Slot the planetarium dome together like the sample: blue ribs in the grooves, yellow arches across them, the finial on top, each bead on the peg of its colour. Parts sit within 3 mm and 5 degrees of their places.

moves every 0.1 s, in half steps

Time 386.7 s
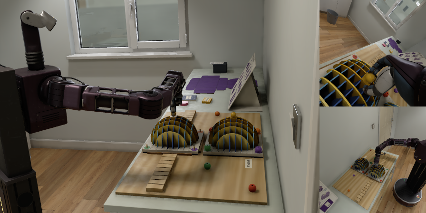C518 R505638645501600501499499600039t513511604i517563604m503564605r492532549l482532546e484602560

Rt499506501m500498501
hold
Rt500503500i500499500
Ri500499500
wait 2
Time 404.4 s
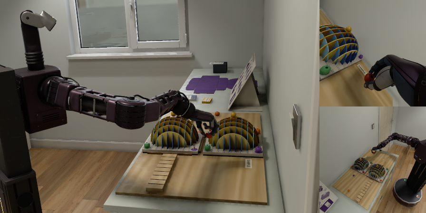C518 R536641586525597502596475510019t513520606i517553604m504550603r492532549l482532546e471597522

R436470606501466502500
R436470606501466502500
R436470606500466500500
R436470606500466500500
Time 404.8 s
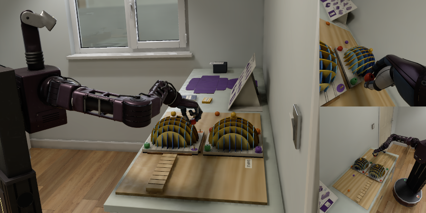C518 R523634609524597509591475534019t513520606i517553604m504550603r492532549l482532546e476598531

R436470606500466500500
R436470606500466500500e524496563
R435470605500466500500
R435470605502466499500
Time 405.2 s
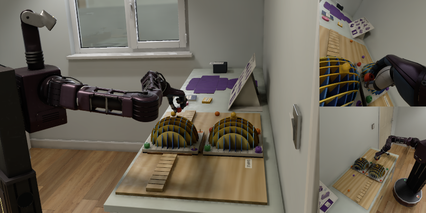C518 R510628632521597514579475555019t513520606i517553604m504550603r492532549l482532546e481598545

R434474607501464502500
R437482608501464502500
R436498606500466500500
R436518604502466499500e500508581
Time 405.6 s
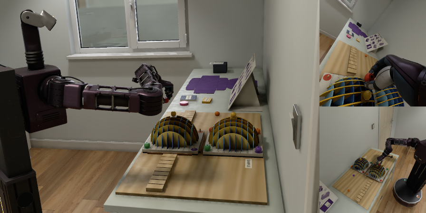C518 R497625655516597519563475574019t513520606i517553604m504550603r492532549l482532546e484599563

R441546593502470499500
R450574578502474499500
R465600556500482500500
R478612536500488500500
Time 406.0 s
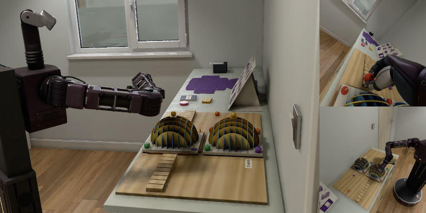C518 R486639673513597521547475585019t513520606i517553604m504550603r492532549l482532546e482607576

R487606516
R492588505502498499500
R496560501
R497538499e494514499
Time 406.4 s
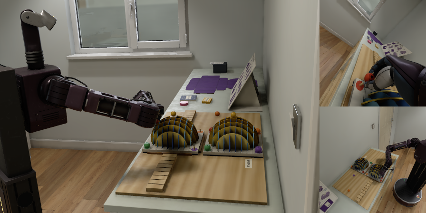C518 R485658675512597522545475586019t513520606i517553604m504550603r492532549l482532546e478617578

R497518499
R500504500500500500500
hold
hold
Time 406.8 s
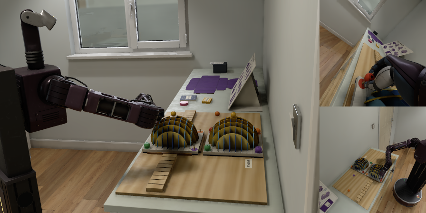C518 R485660675512597522545475586019t513520606i517553604m504550603r492532549l482532546e478618578

R497498499
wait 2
R499502503496500505500
R503504505487500513500
R504506507480498518500
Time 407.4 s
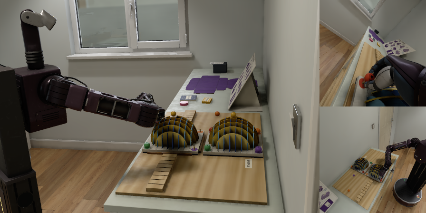C518 R485661675508598518546480587019t513520606i517553604m504550603r492532549l482532546e478616580

R506506506480498518500
R503508505488500510500
R498510501495500503500
R497510499
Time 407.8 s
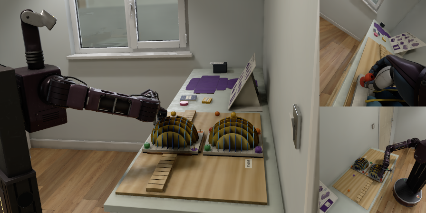C518 R486663676499600509546493588019t513520606i517553604m504550603r492532549l482532546e478614584

R497510499
R498510501
R498510501
R497510499
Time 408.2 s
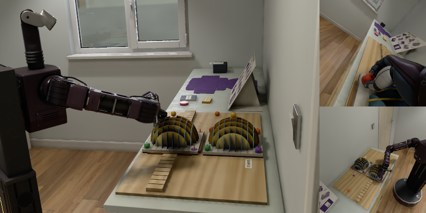C518 R486666676499600509546492588019t513520606i517553604m504550603r492532549l482532546e478615584

R497510499
hold
hold
hold
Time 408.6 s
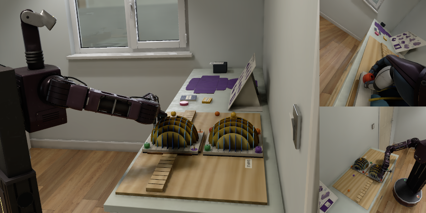C518 R486667676499600509546492588019t513520606i517553604m504550603r492532549l482532546e478616584

Rt499487499i500509500m500509499
Rt500485497i499508499m501508498
Rm501508498
Rt500493498i500506500m500509501
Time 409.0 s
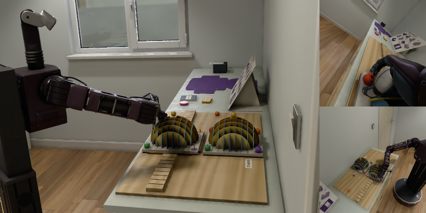C518 R486667676499600509546492588039t512507604i517560603m505558601r492532549l482532546e478616584

Rt500504500i501502501m499505503
Rt500509501m499501503
Rt500509501i500499501m499499502
Rt500506501i500499501m500498502
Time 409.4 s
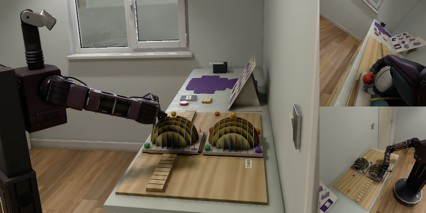C518 R486667676499600509546492588035t512515604i517562605m503562604r492532549l482532546e478616584

Rt500504500
hold
hold
hold
R497482499
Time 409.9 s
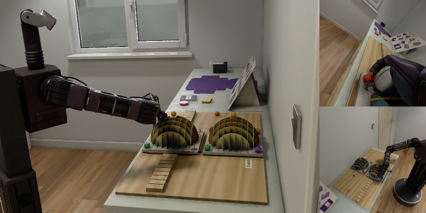C518 R486667676499600509546492588031t513518604i517561605m504561605r492532549l482532546e478616584

R497462499
R499430496
R500406486500502500500e520446487
R505398461498508501500
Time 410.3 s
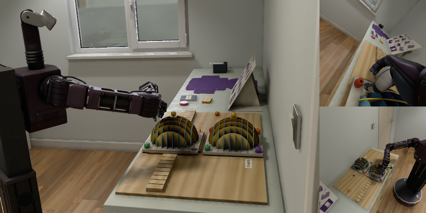C518 R487651673499600509548492588031t513518604i517561605m504561605r492532549l482532546e480609582

R508408432498514501500
R514432408498518501500
R519458390496522501500
R521472382496522501500
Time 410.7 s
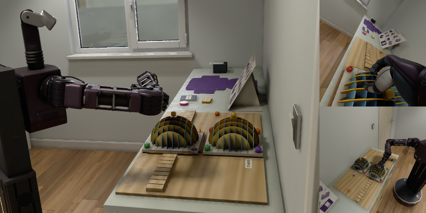C518 R490638653500600508559494580031t513518604i517561605m504561605r492532549l482532546e484601566

R521480382497522502500
R521482379497524502500
R521482379496524501500e478474390
R520482380496524501500
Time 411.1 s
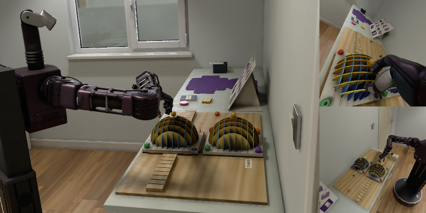C518 R495634627501600506572495569031t513518604i517561605m504561605r492532549l482532546e481597543

R520482380497524502500
R522482380497524502500
R524482379496524501500
R522480380496524501500
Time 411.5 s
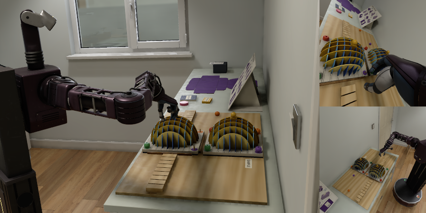C518 R500630601501600504583497555031t513518604i517561605m504561605r492532549l482532546e471592522

R521480382496524501500
R521482382497524502500
R521482386497522502500
R518484403496518501500
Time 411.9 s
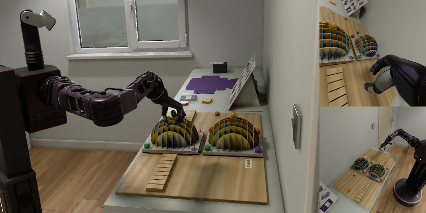C518 R504626575500600502591499540031t513518604i517561605m504561605r492532549l482532546e455587505

R515486424496516501500
R509490449497512499500
R506494470
R503498486498502501500
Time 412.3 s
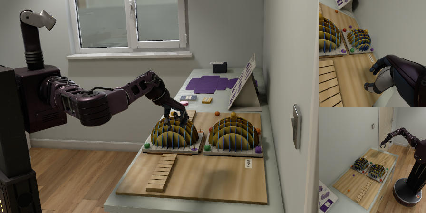C518 R506624565500600501594499534031t513518604i517561605m504561605r492532549l482532546e448584500

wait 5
R499500503
hold
hold
R499500503 B502501500
